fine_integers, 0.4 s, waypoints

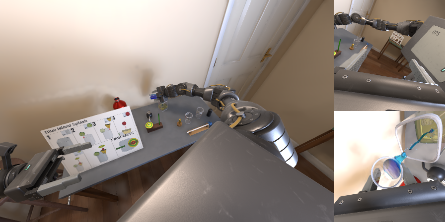R 691 -452 139, 80 19 -57, -60 21 -77, 51. L 356 52 389, -37 -93 -7, -88 33 34, 110. Base. Head -42 48. Camera 109 -54 719, 50 -46 -74, -67 -74 0
69115,-45171,13914,-14857,16698,-5556,5135,35648,5160,38938,11667,-12086,6376,11000,0,0,0,-7402,8296

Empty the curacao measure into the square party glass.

68877,-45347,14158,-13131,15654,-5205,4541,35640,5144,38941,11665,-12088,6380,11000,-3,-2,-1,-7402,8296
